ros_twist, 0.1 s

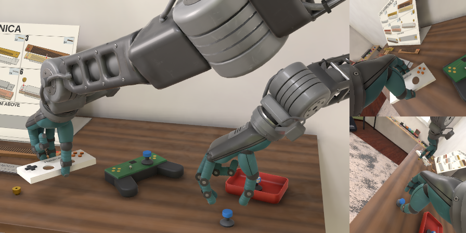R 324 25 56, 0 0 -100, 100 0 0, 39, tips 15 20 124, 23 74 125, 6 74 125, -10 40 66. L 655 2 75, 0 0 -100, -81 59 0, 51, tips 13 -12 124, 24 -78 125, 6 -78 125, -10 -43 56. Camera 242 800 496, 21 -91 -35, -98 -22 0

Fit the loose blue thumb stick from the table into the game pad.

right_twist: {linear: {x: 0.000, y: 0.000, z: 0.000}, angular: {x: 0.00, y: 0.00, z: 0.00}}
right_gripper: {position: 0.039}
right_thumb: {thumb_x: 0.000, thumb_y: 0.000, thumb_z: 0.000}
right_index: {index_x: 0.000, index_y: 0.000, index_z: 0.000}
right_middle: {middle_x: 0.000, middle_y: 0.000, middle_z: 0.000}
right_ring: {ring_x: 0.000, ring_y: 0.000, ring_z: 0.000}
left_twist: {linear: {x: 0.000, y: 0.000, z: 0.000}, angular: {x: 0.00, y: 0.00, z: 0.00}}
left_gripper: {position: 0.036}
left_thumb: {thumb_x: 0.000, thumb_y: 0.000, thumb_z: 0.000}
left_index: {index_x: 0.000, index_y: 0.000, index_z: 0.000}
left_middle: {middle_x: 0.000, middle_y: 0.000, middle_z: 0.000}
left_ring: {ring_x: 0.000, ring_y: 0.000, ring_z: 0.000}
